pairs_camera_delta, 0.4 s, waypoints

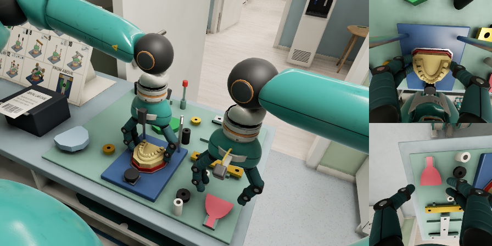R 75 130 511, -10 80 60, -90 -33 29, 64, tips 0 -41 146, 12 40 147, -12 40 147. L -81 62 611, -11 79 60, 90 34 -28, 69, tips 0 46 145, 12 -41 146, -12 -41 147. Base. Camera 467, 8 -80 -60

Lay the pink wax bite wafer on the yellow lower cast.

R: position x=-6 y=+31 z=+25 rotation rx=+0.1 ry=-0.7 rz=+0.1 grip=+1 thumb thumb_x=+0 thumb_y=+0 thumb_z=+0 index index_x=+0 index_y=+0 index_z=+0 middle middle_x=+0 middle_y=+0 middle_z=+1 | L: position x=+0 y=+0 z=+0 rotation rx=+0.0 ry=+0.0 rz=+0.1 grip=-14 thumb thumb_x=+0 thumb_y=-12 thumb_z=-1 index index_x=+0 index_y=+10 index_z=-1 middle middle_x=+0 middle_y=+10 middle_z=-1 | base forward=+0 left=+0 turn_left=+0.0
